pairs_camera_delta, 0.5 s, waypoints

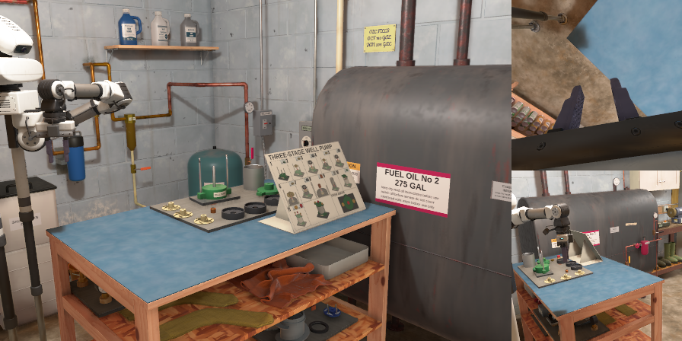R -649 -40 1538, 1 98 21, 98 -5 17, 38. Base. Camera 542, -1 -98 -21

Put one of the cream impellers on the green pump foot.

position x=+0 y=+0 z=+0 rotation rx=+0.2 ry=+0.0 rz=+0.1 | base forward=+39 left=+62 turn_left=-6.7
